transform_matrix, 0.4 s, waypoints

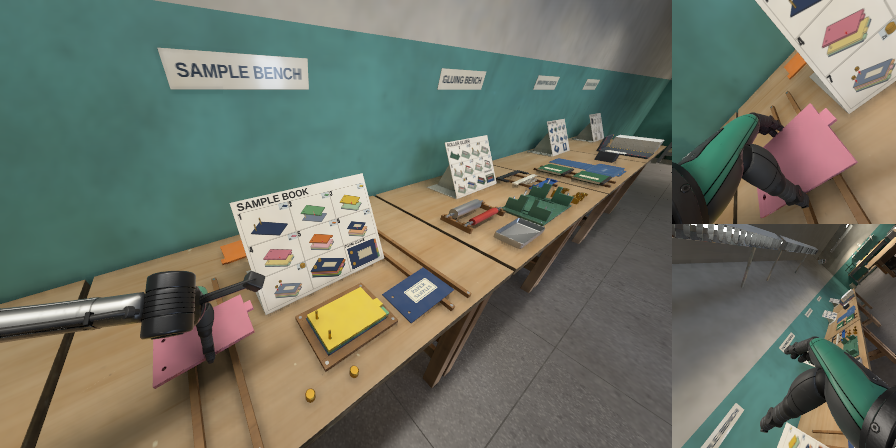R 202 -318 1459, 90 44 8, 41 -89 20, 96, tips 15 -12 123, 21 106 124, 4 106 125, -13 107 122, -28 104 102. L 431 219 921, -2 9 -100, -89 -46 -3, 96, tips 17 13 123, 21 -102 124, 2 -103 127, -13 -114 117, -28 -111 97. Base. Camera 139 -9 1336, 85 -9 -53, -10 -100 1
right matrix: -0.156 0.414 0.897 0.202 0.145 -0.889 0.435 -0.318 0.977 0.198 0.079 1.459; gripper: 0.096; thumb: 0.015 -0.012 0.123; index: 0.021 0.106 0.124; middle: 0.004 0.106 0.125; ring: -0.013 0.107 0.122; little: -0.028 0.104 0.102
left matrix: 0.456 -0.890 -0.017 0.431 -0.885 -0.456 0.090 0.219 -0.088 -0.026 -0.996 0.921; gripper: 0.096; thumb: 0.017 0.013 0.123; index: 0.021 -0.102 0.124; middle: 0.002 -0.103 0.127; ring: -0.013 -0.114 0.117; little: -0.028 -0.111 0.097
base: 0.000 0.000 0.000

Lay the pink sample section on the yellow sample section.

right matrix: -0.157 0.414 0.897 0.202 0.144 -0.888 0.436 -0.319 0.977 0.197 0.079 1.459
left matrix: 0.460 -0.888 -0.021 0.455 -0.885 -0.460 0.077 0.070 -0.078 -0.016 -0.997 0.924; gripper: 0.085; thumb: 0.017 -0.006 0.127; index: 0.021 -0.091 0.126; middle: 0.002 -0.096 0.128; little: -0.028 -0.112 0.097
